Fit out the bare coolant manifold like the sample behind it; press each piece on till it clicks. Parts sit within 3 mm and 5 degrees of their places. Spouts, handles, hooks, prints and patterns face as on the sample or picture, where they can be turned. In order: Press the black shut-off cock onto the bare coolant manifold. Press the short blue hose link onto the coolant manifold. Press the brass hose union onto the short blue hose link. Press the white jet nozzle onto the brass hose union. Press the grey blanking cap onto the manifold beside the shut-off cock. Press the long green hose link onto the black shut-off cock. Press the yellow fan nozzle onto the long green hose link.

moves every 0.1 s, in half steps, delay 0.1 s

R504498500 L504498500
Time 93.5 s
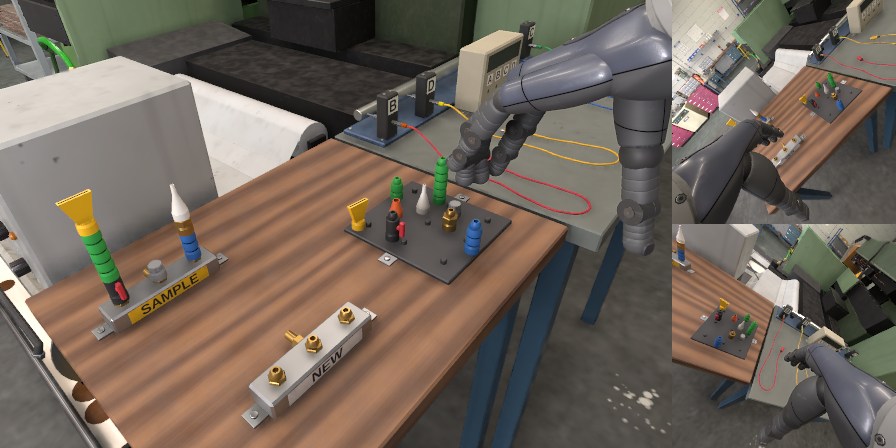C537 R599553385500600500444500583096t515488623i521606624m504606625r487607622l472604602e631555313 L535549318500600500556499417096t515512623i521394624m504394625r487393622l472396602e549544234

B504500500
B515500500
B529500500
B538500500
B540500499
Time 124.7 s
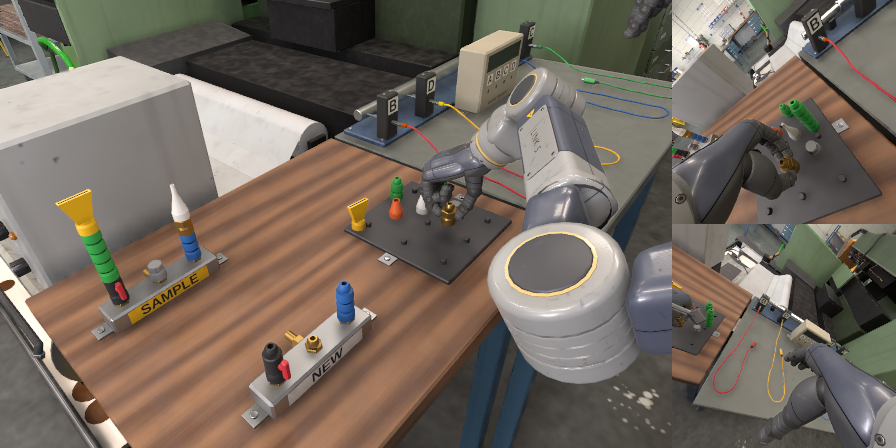C537 R616553421501600500444500583096t515488623i521606624m504606625r487607622l472604602e616548343 L538610402500600500578500437016t515471624i524440625m506439625r490460561l479460556e538566309

L459466443t502475491m500512494l500500498e481486445
L451462434r500499497l500500498
L445462429l500500498
L444464427
L444464427e493486431
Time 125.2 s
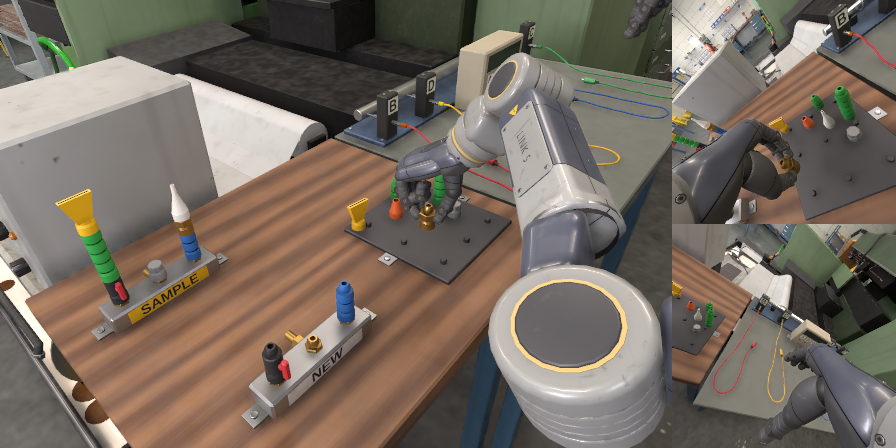C537 R616553421501600500444500583096t515488623i521606624m504606625r487607622l472604602e616548343 L525601387500600500578500437016t515471624i524440625m507440625r490459558l479459553e534564293

L444466427r499499499l500499499e496482431
L442466425e503488434
L444468427e507490436
L444472427r500498499e509490440
L445474429e509486447
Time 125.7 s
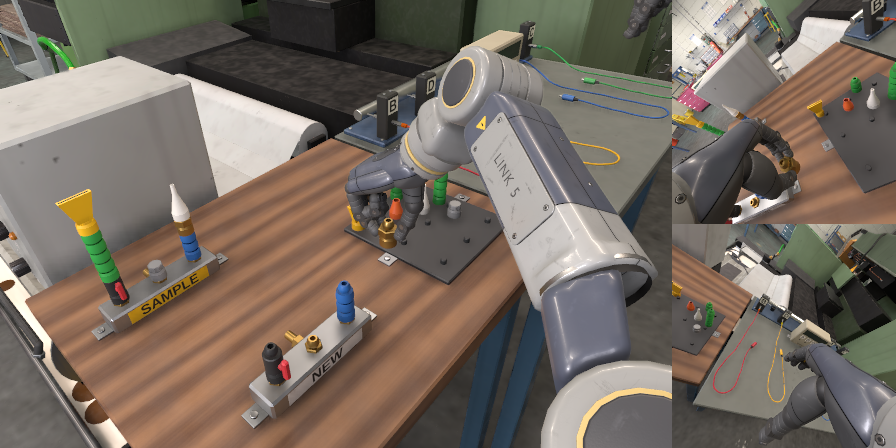C537 R616553421501600500444500583096t515488623i521606624m504606625r487607622l472604602e616548343 L509592367500600500578500437016t515471624i524440625m507440625r490458556l478458551e534561273

L453480438
L463486450
L476496466
L487502480
hold
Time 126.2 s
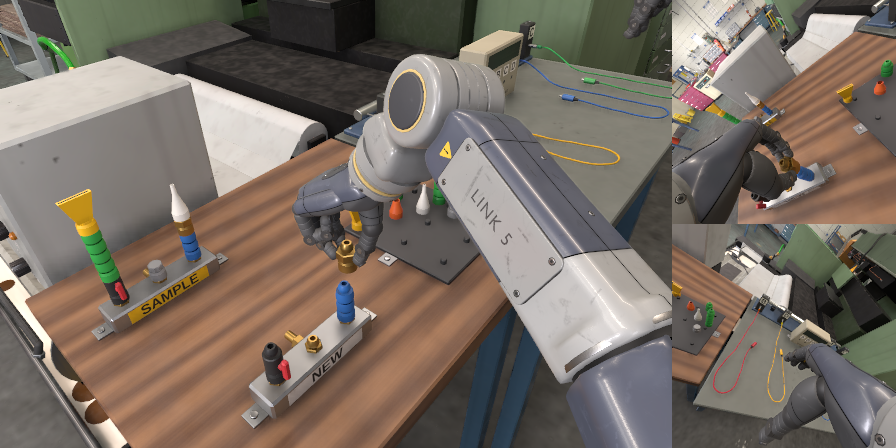C537 R616553421501600500444500583096t515488623i521606624m504606625r487607622l472604602e616548344 L496588352500600500578500437016t515471624i524440625m507440625r490457556l478458551e537559262

L502498499
hold
hold
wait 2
L502508499
L503518501503500501500
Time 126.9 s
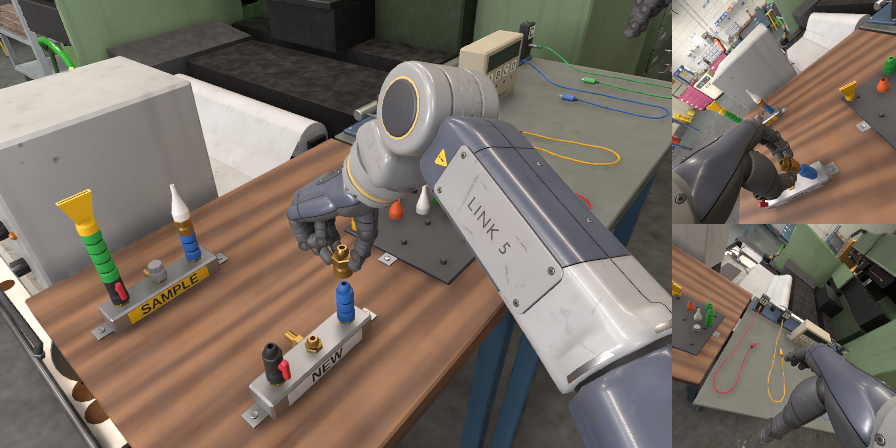C537 R616553421501600500444500583096t515488623i521606624m504606625r487607622l472604602e616548344 L495589351500600500578500437016t515471624i524440625m507440625r490457556l478458551e537560261

L503522501
L503520501
L503520498
L503520498
L502520499e503506498
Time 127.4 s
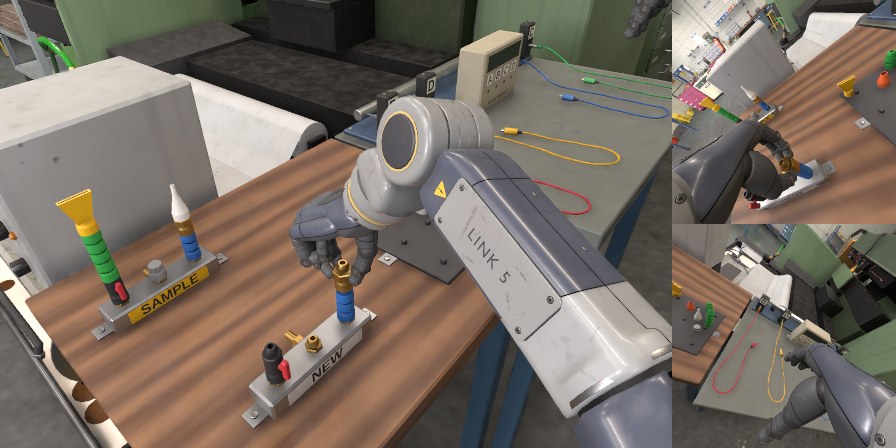C537 R616553421501600500444500583096t515488623i521606624m504606625r487607622l472604602e616548344 L495595351500600501578501437016t515471624i524440625m507440625r490457556l478458551e539564261

L503522501
L503526498
L502532499
L502534499
L502536499
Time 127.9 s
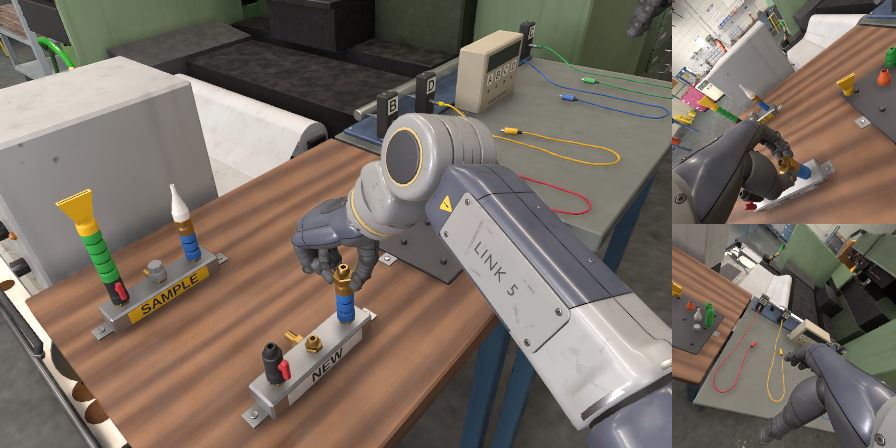C537 R616553421500600500444500583096t515488623i521606624m504606625r487607622l472604602e616548344 L495597351499600503578503437016t515471624i524441625m507440624r490457556l478458551e540565261

hold
hold
L501522497
L501508497
L502500499
L503492498
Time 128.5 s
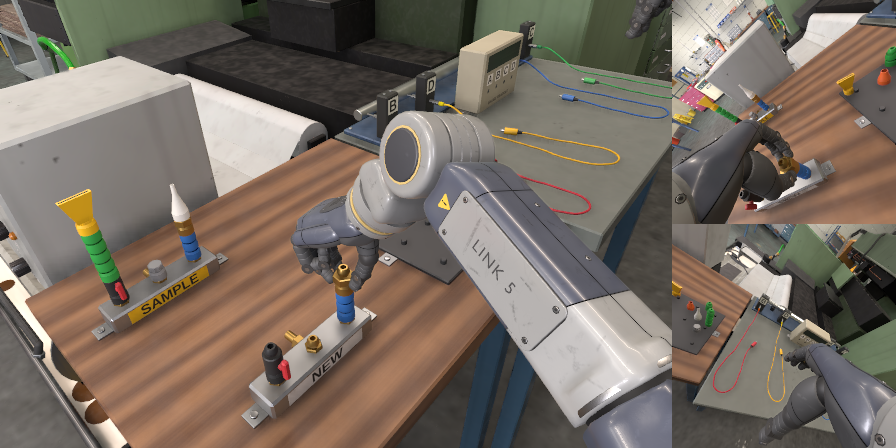C537 R616553421500600500444500583096t515488623i521606624m504606625r487607622l472604602e616548344 L495597351499600502578502437016t515471624i524441625m507440624r490457556l478458551e539565261

L503492498
hold
hold
hold
L502496499t501481494i498509497m499509496
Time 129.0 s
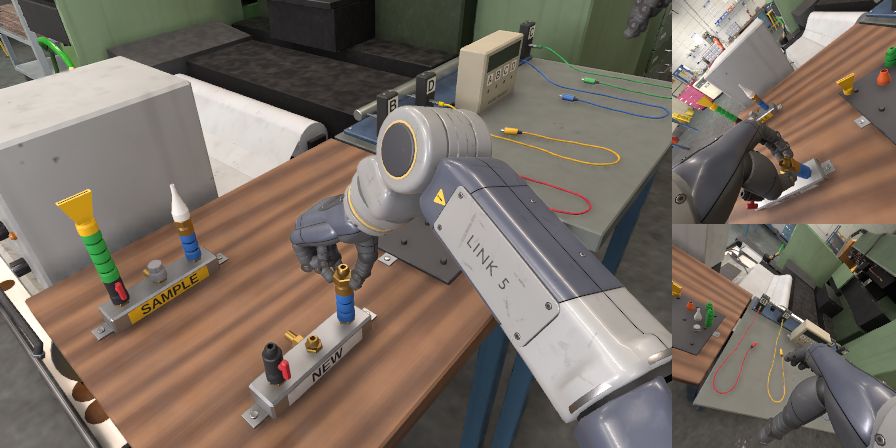C537 R616553421501600500444500583096t515488623i521606624m504606625r487607622l472604602e616548344 L495596351500600501578501437016t515471624i524440625m507440625r490457556l478458551e539565261

L502498499t500494499i499503499m500503499
Lt500501500i500499500m500499500
Lt500502500i500498500m500498500
L503492498t500503500i500497500m500497500
L504484500t500503500i500496500m500496500
L508478509t500509500i500487500m500489500r500502504l500501501e490484506
L514478522t500506500i500489500r500501503l501502505e486484516
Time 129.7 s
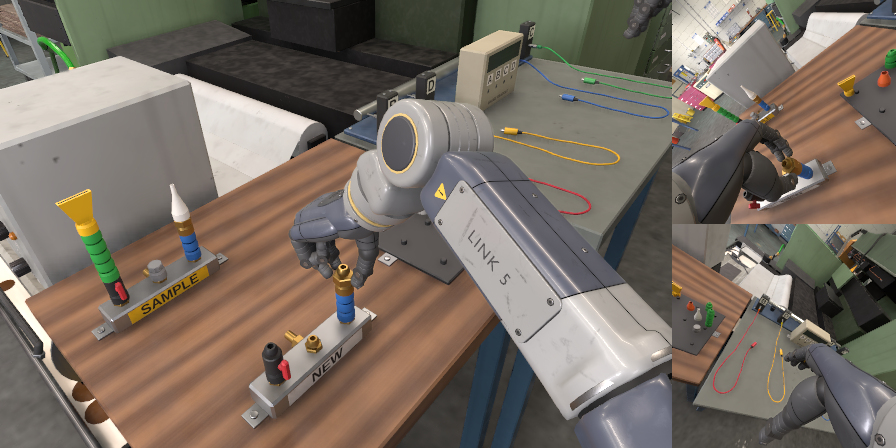C537 R616553421501600500444500583096t515488623i521606624m504606625r487607622l472604602e616548344 L495594351500600501578501437025t515475624i524435626m507435625r490457556l478458551e539564261

L523486540t500504500i500493500r500502507l500501504e483488532
L534494557r500500504l500501503e481492545
L541500571r500500504l500500502e480494561
L546502582t500499500r500500502e480494572
L550506589r500500502l500500502e483494580
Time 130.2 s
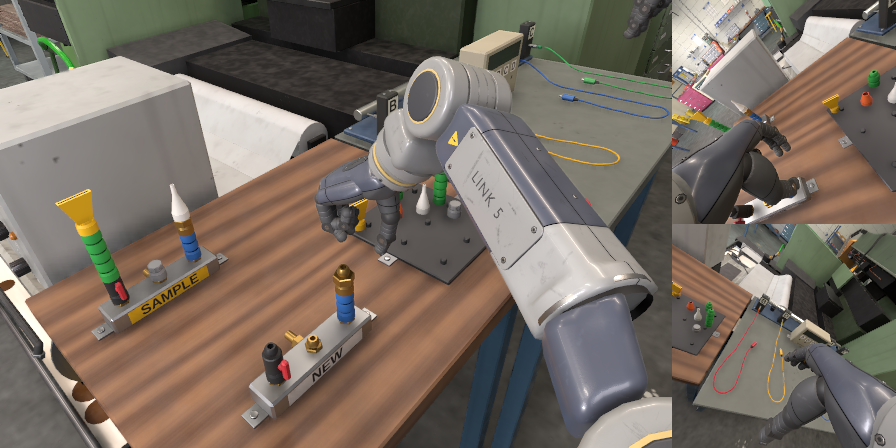C537 R616553421501600500444500583096t515488623i521606624m504606625r487607622l472604602e616548344 L503592366500600501578501437039t515481624i524426626m507426625r490459563l478460556e534561270

L551508591r500500502e488492584
L551510591500500500500r500500502l500500502
L550510589r500501501
L550510589r500501501l501500501
L550512589500500500500e511490591
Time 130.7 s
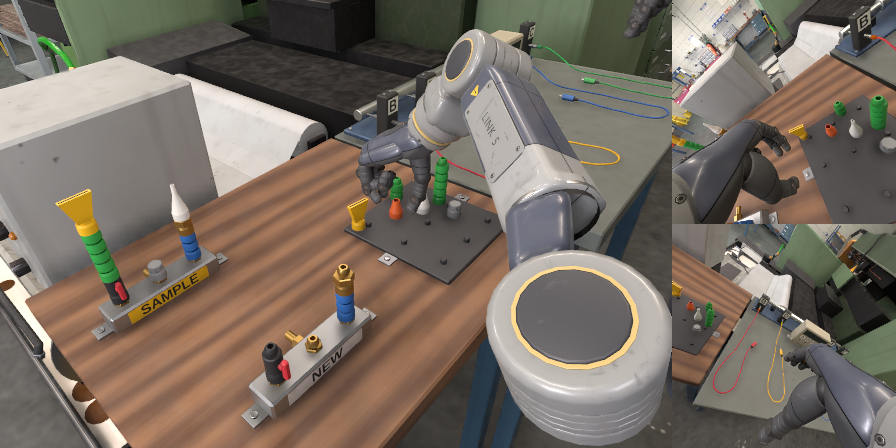C537 R616553421501600500444500583096t515488623i521606624m504606625r487607622l472604602e616548343 L516595390500600501578500437039t515480624i524426626m507426625r490459566l478460559e532559293

L549516587e516488592
L547516584498500501500l500501501e523492587
L540518574e525494576
L533516559
L524514537
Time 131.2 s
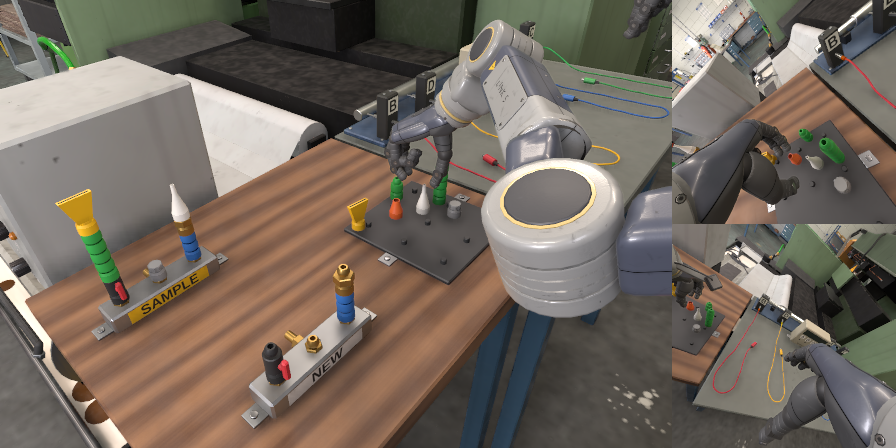C537 R616553421501600500444500583096t515488623i521606624m504606625r487607622l472604602e616548343 L528600413500600499578499437039t515480624i524426626m507426625r490460566l478461560e537557316

L515510519
L506506506
L503502501
hold
hold
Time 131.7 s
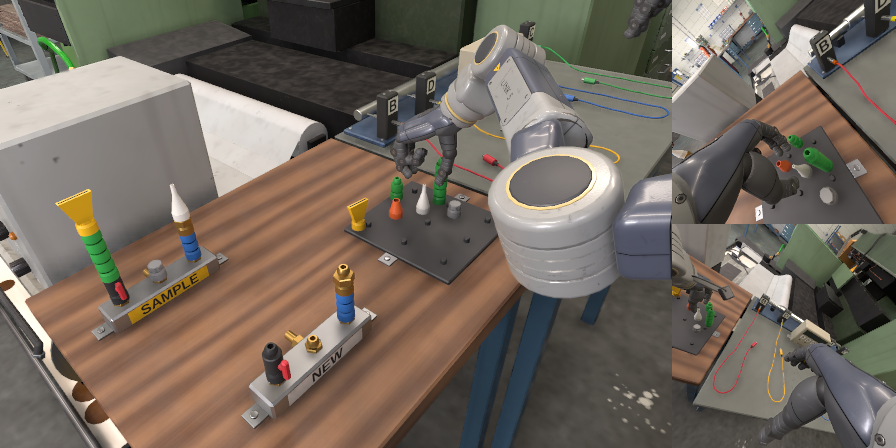C537 R616553421501600500444500583096t515488623i521606624m504606625r487607622l472604602e616548343 L530602417500600500578500437039t515480624i524426626m507426625r490460566l478461560e540557322

L503522501t500496500i500505500m500504500
L503548501t500495500i500506500m500505500
L503560498i500506500m500505500
L503554498t500496500i500506500m500505500
L502540499t500496500i500506500m500505500e507512500
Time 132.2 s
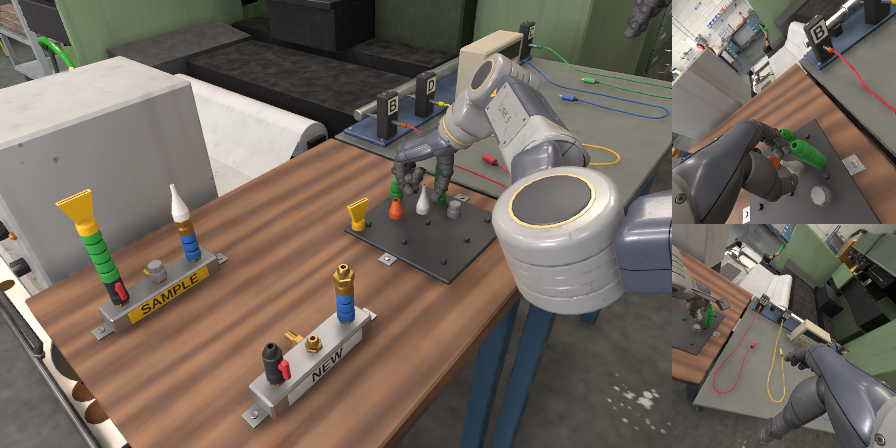C537 R616553421501600500444500583096t515488623i521606624m504606625r487607622l472604602e616548343 L530612417500600500578500437029t515475624i524432626m507431625r490460566l478461560e541562321

L502524499i500506500m500505500
Lt500496500i500506500m500505500
L504502500t499496500i500506500m500505500
Lt500501500i500501499m500505500
L502500499t500501500m500505500
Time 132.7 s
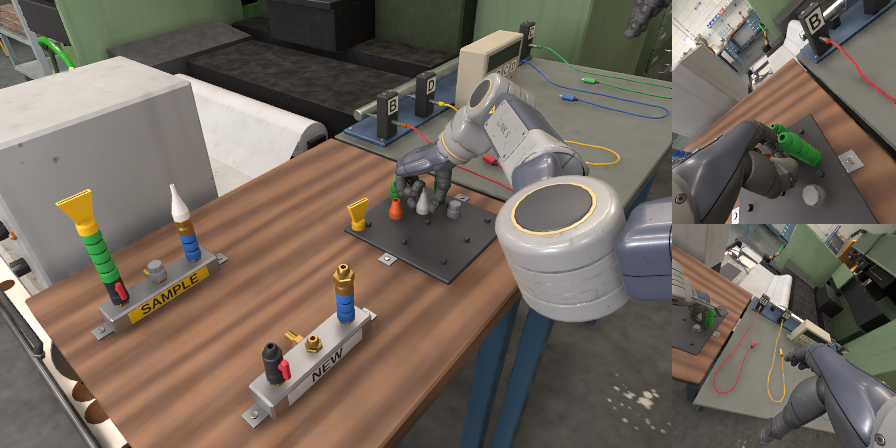C537 R616553421500600500444500583096t515488623i521606624m504606625r487607622l472604602e616548343 L530617417500600500578500437018t515472625i524440626m507438626r490460566l478461560e542564321

Lt501489497i499507498m499503498r500500499l501500499
L502498499t502479494i498511497m499506497r500500497l501500497
L503490498t501482495i498509498m499504497
L502480496t502482495i498510497m500506497r500500497
L497464492t502482494i498511496m500507496r500500497l501499497
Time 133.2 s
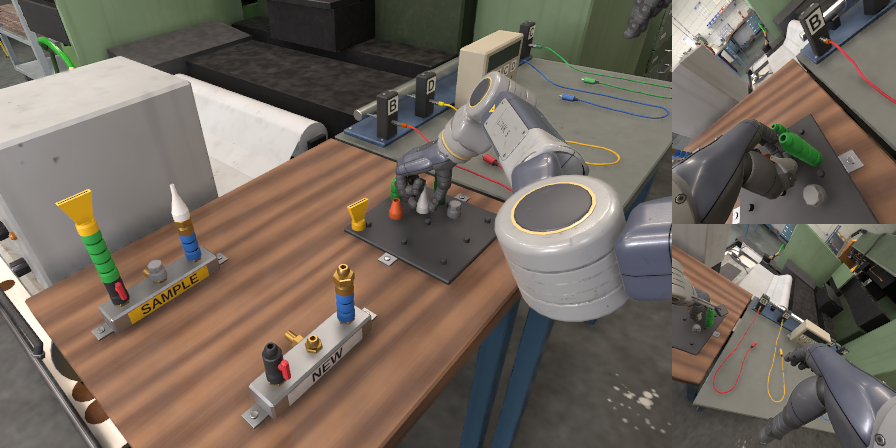C537 R616553421501600500444500583096t515488623i521606624m504606625r487607622l472604602e616548343 L530616417500600500578500437015t515470624i524440626m506440625r490460563l479461557e542564321

L494450483500498500500t502481494i498512496
L483442463500496500500m500508497r500500497
L474442441500496500500t502481494r500500497l500500498e469482448
L464444426500496500500t502479493i497512495l500500498e468484435
L459448417500496500500t503477492i497514495m499510496r500499497l500500498e472488430
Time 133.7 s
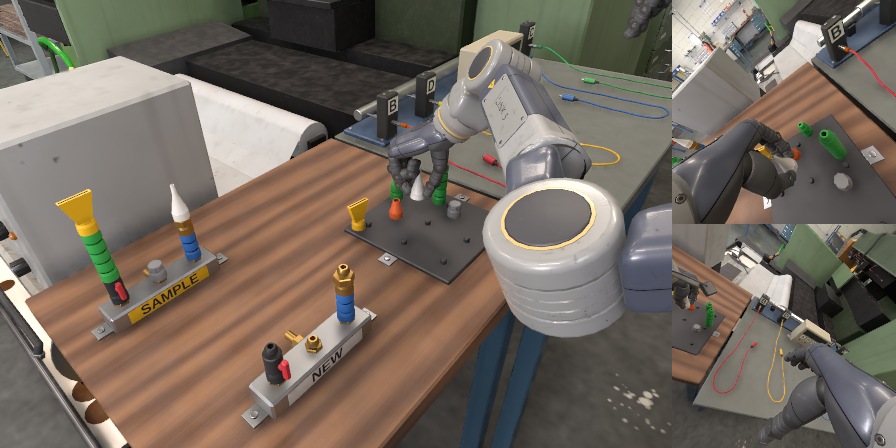C537 R616553421500600500444500583096t515488623i521606624m504606625r487607622l472604602e616548343 L525603407500600500579500439015t515470624i524441626m506440625r490460559l479460554e537560314

L458454413500494500500t503475491i497514494m499511495l500499498e478492426
L458458413500494500500e483492425
L458462413500494500500i497514494r499499499e488492427
L457466411498494501500t504475491l500499499e493494426
L458468408497494499500e497496426
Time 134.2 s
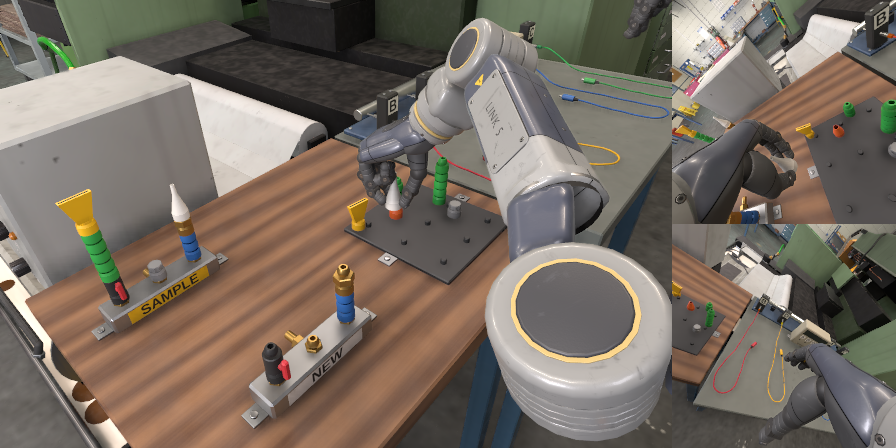C537 R616553421501600500444500583096t515488623i521606624m504606625r487607622l472604602e616548343 L512591384500600501583501444014t514470624i525442625m506440625r490459557l479459551e531558293

L458470408499494498500r500499499e503498427
L456472409500494500500e507496426
L457476411500494500500e511496431
L462482422e513498442
L469488437498496501500
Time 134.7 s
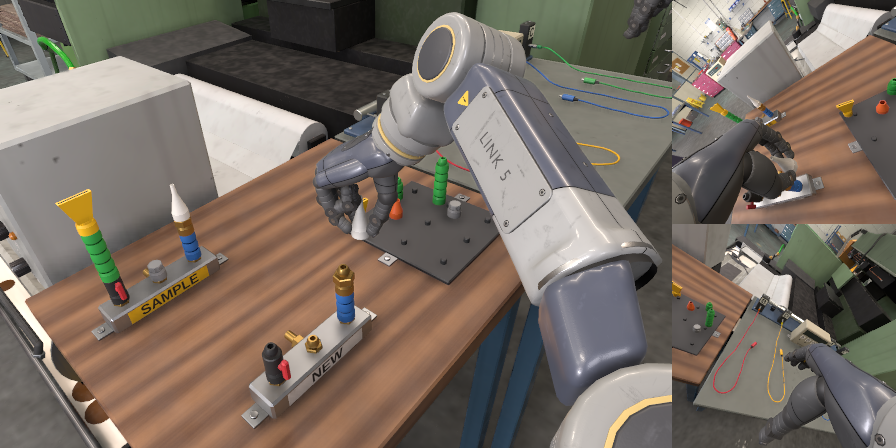C537 R616553421501600500444500583096t515488623i521606624m504606625r487607622l472604602e616548343 L500584359500600501586500448014t514470624i525442625m506440625r490458556l478459551e533557272

L482498457
L491502475
L498502489
L501500497i496515494r500499500
hold
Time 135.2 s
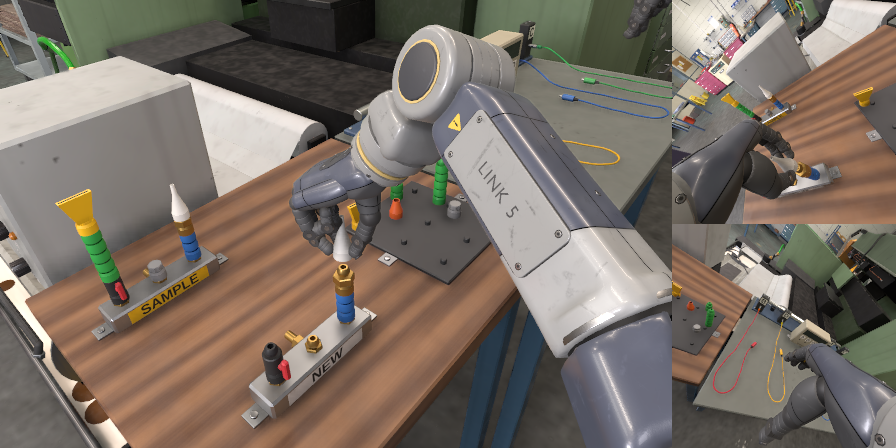C537 R616553421501600500444500583096t515488623i521606624m504606625r487607622l472604602e616548344 L496584351500600500586500449014t514470624i525442625m506440625r490458556l478459551e535558264

hold
L502506499504498500500
L502516499506498498500
L502520499506500498500
L502518499
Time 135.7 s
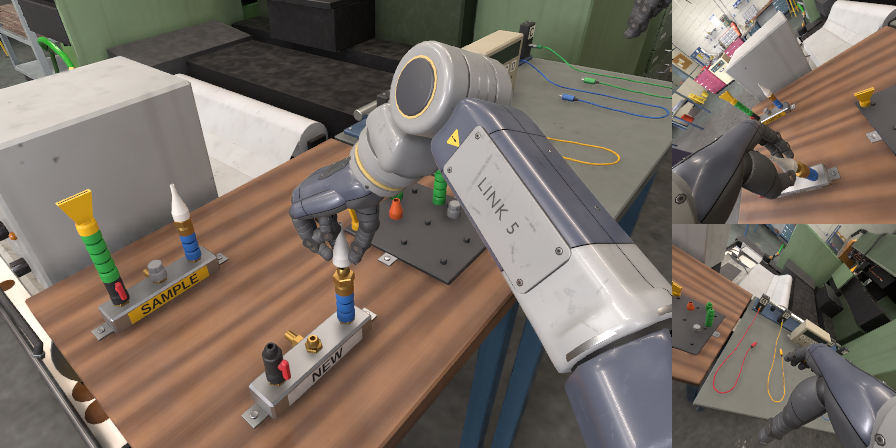C537 R616553421501600500444500583096t515488623i521606624m504606625r487607622l472604602e616548344 L495587351501600503587501450014t515470624i524442625m506440625r490457556l478459551e536560264

L503520498503500501500
L504520500
L503520501
L502518499e502504499
L503520498m500509496
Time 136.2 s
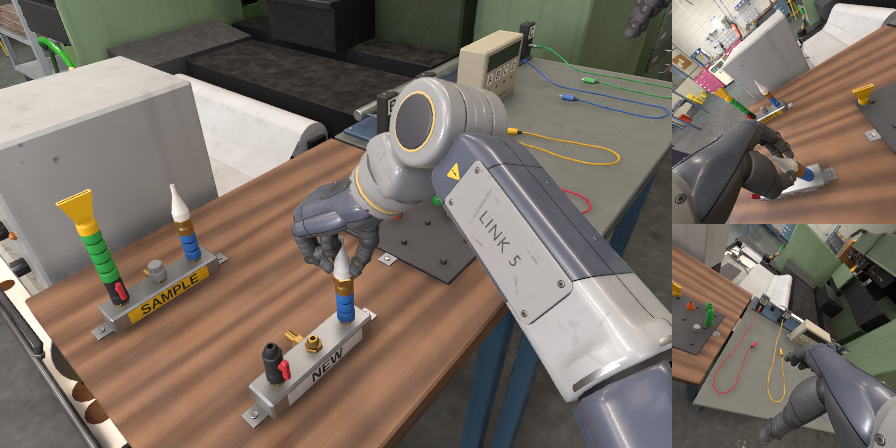C537 R616553421500600500444500583096t515488623i521606624m504606625r487607622l472604602e616548344 L495592351500600505586502450014t515470624i524442625m505441625r490457556l478459551e538564262

L502526499
L502526499
L502526499t503475491i497513495m500510496
hold
L501526497
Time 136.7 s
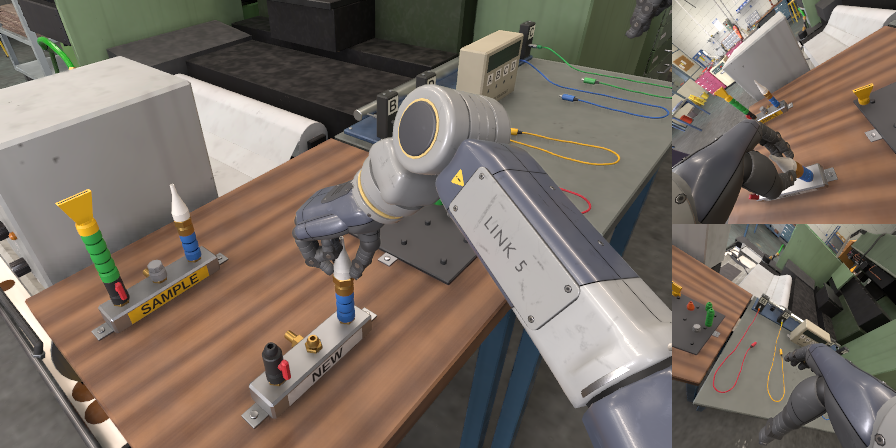C537 R616553421500600500444500583096t515488623i521606624m504606625r487607622l472604602e616548344 L495592351499600506586503450014t515470624i524442625m506441624r490457556l478459551e539564262

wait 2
L502516496
L502506496
L502500499
L503494498
L502494496
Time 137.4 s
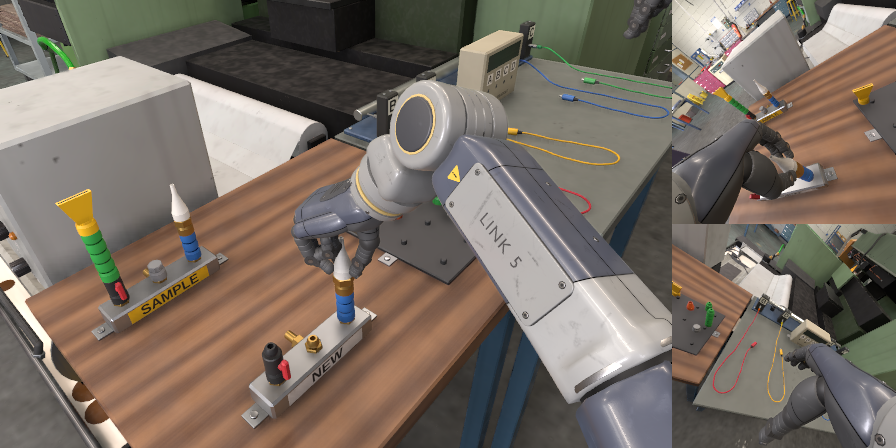C537 R616553421501600500444500583096t515488623i521606624m504606625r487607622l472604602e616548344 L495592351501600505586502450014t515470624i524442625m506441624r490457556l478459551e538564262

hold
L503496498
hold
Lt502481494i498511496m500508496
L502498499t501493499i499504499m500503499
L502500499t500501500i500499500m500499500
Lt500502500i500498500m500498500
Lt500503500i500497500m500496500
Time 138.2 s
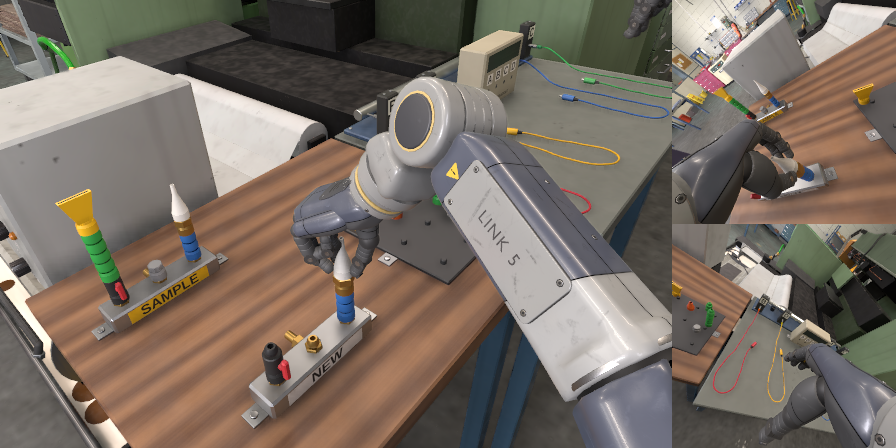C537 R616553421500600500444500583096t515488623i521606624m504606625r487607622l472604602e616548344 L495592351501600505587502450017t515472625i524440626m506439625r490457556l478459551e538564262

L503492498t500504500i500496500m500496500
L504482500t500510499i499487499m500488500r500502503l500500503
L510468508500498500500t500507499i499487499r500503504l500501503
L519462521500496500500t500504500i500491500r500502506l501502506e481472522
L534470542498490501500l500501504
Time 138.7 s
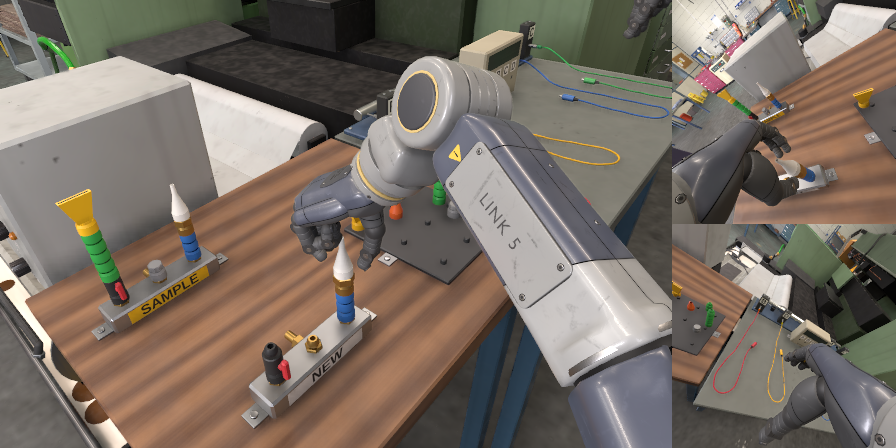C537 R615553421501600500444500583096t515488623i521606624m504606625r487607622l472604602e616548344 L496587352501600505587501451038t515481624i523427625m506428625r490459559l478459553e537562263

L549486561497484499500r500500502l500500503
L560502575497480499500i500501500r500500502l500500502
L566512584498480501500r500500502e482492595
L567518585500480500500e491496601
L567522583499478498500r500500502l500500501e500498607
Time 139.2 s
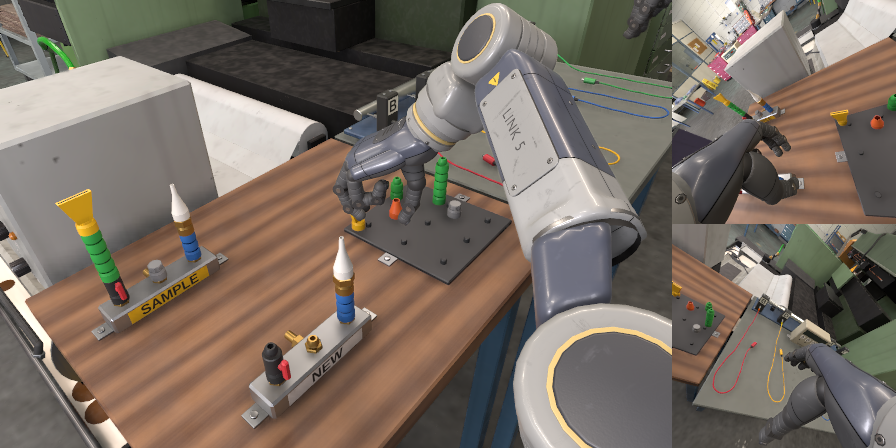C537 R616553421501600500444500583096t515488623i521606624m504606625r487607622l472604602e616548344 L510586371500600503594501465039t515481624i524426626m506426625r490460564l478460558e531558281

L567528583497478499500r500500502e509500611
L567530583498478501500e519502611
L566534584500480500500l501500501e529504608
L565536582500480500500e539504606
L565538579497480499500l501501501e548504605
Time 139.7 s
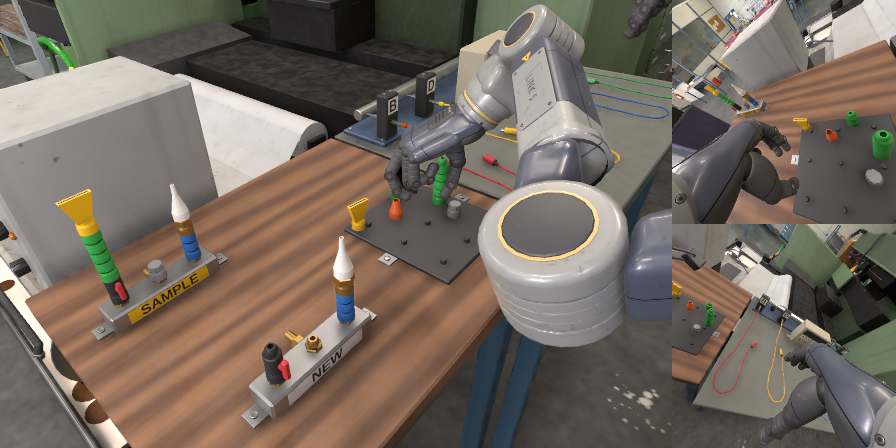C537 R616553421501600500444500583096t515488623i521606624m504606625r487607622l472604602e616548343 L527595394500600502599500485039t515481624i524426626m506426625r490460566l479460559e535558310

L563538576498480501500e557504599
L555536567500482500500e556502583
L545532555500486500500e551500565
L530526535500492500500e538500544
L516518518500496500500
